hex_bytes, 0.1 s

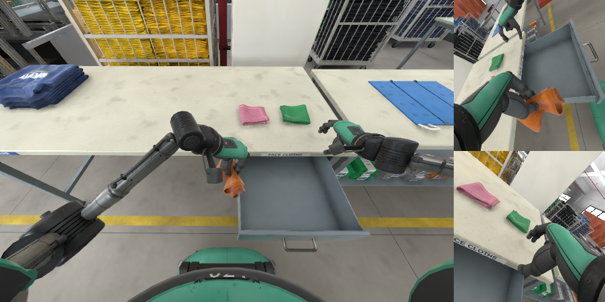R 351 404 360, 2 93 36, 5 -36 93, 64, tips 15 7 125, 24 86 126, 6 86 126, -10 40 66, -21 39 60. L 22 404 239, -1 100 -1, -92 -1 -40, 5, tips 19 -29 125, 25 -50 126, 6 -48 126, -10 -43 56, -22 -42 51. Base. Head 0 45. Camera 1283, 0 79 61, 100 0 0

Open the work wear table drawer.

81A8C28238717FF80E54D8008008008008008008008008008008008008008008008B378882E8078018B0FFF800800800800800800800800800800800800800800800800800800800800
